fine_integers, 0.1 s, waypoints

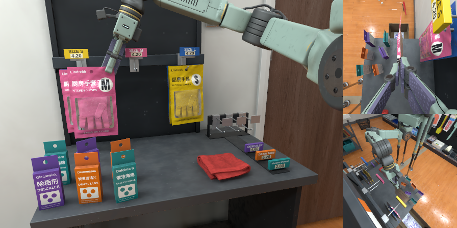R 760 269 1013, 8 41 -91, 98 -19 0, 1. Base. Camera 48 404 1056, 88 -41 -26, -43 -90 -2
75959,26893,101276,-21800,-17997,-4864,149,0,0,0

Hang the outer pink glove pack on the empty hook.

74455,19124,101318,-21786,-18048,-4890,0,-62,12,-1
